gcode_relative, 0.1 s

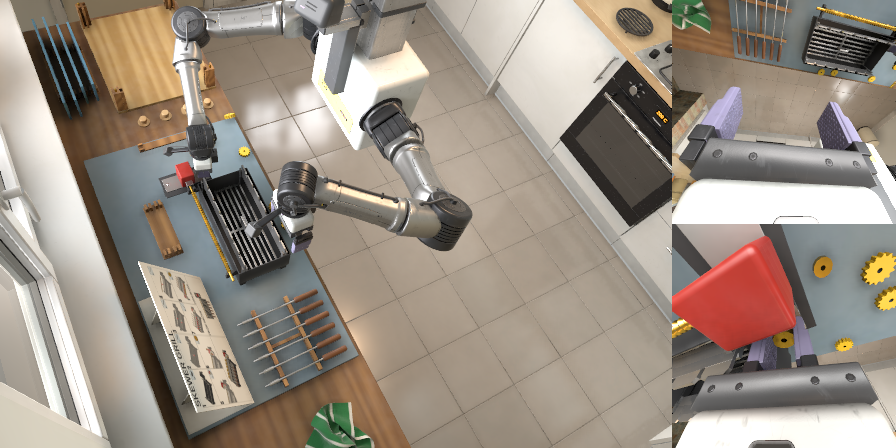R 473 -98 943, 0 0 -100, -26 -97 0, 23. L 438 395 1392, 0 0 -100, 0 -100 0, 94. Base. Camera 757 857 2454, -34 -35 -87, -87 46 16

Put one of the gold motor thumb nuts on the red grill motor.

T1 G91 G1 X0.1 Y-0.4 Z-0.8 A0.1 B0.0 C-2.6 S1.1
